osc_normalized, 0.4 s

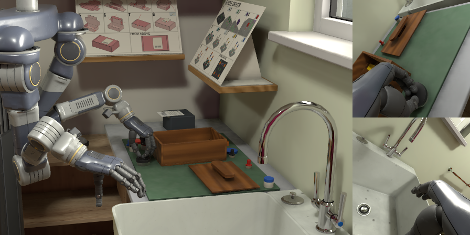R 382 -329 991, 35 0 -94, 94 1 35, 96, tips 15 -12 123, 21 106 124, 4 106 125, -13 107 122, -28 104 102. L 300 285 882, 2 1 -100, -99 17 -2, 6, tips 16 -39 121, 22 -58 122, 6 -62 123, -10 -40 65, -22 -39 59. Base. Camera 721 -1602 1557, -15 95 -27, 99 16 1

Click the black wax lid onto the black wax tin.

[0.005, 0.004, 0.000, 0.000, 0.000, 0.000, -1.00, 0.000, 0.000, 0.000, 0.000, 0.000, 0.000, 0.000, 0.000, 0.000, 0.000, 0.000, 0.000, 0.000, 0.000, 0.000, 0.011, 0.005, 0.068, 0.000, -0.014, 0.002, 0.22, 0.003, 0.012, -0.004, 0.006, -0.039, 0.006, 0.004, -0.019, 0.006, 0.000, 0.000, 0.000, 0.000, 0.000, 0.000, 0.000, 0.000, 0.000]
